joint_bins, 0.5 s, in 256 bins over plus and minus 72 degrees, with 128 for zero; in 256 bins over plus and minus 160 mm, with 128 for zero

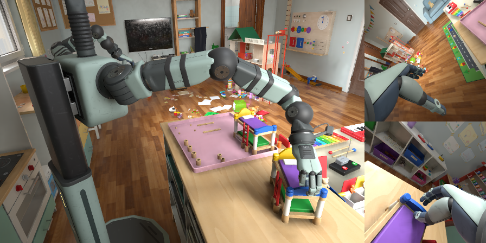R joints 116 50 -3 54 68 -26 46, 308 -702 129, -1 -6 -100, -78 -62 5, 24, tips 13 21 105, 20 58 105, 6 58 105, -8 34 55. L joints 168 82 44 132 83 0 -42, 396 347 284, -1 0 -100, -100 0 1, 81, tips 13 10 103, 18 -89 104, 3 -89 105, -11 -90 102. Torso joints 734. Base. Camera -256 -857 572, 59 69 -42, 74 -67 -6

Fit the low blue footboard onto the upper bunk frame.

168 129 114 167 132 149 129 76 128 128 128 128 128 128 128 128 128 128 128 128 128 128 128 128 128 128 128 255 128 128 128 128 128 128 128 128 128 128 128 128 127 128 128 128
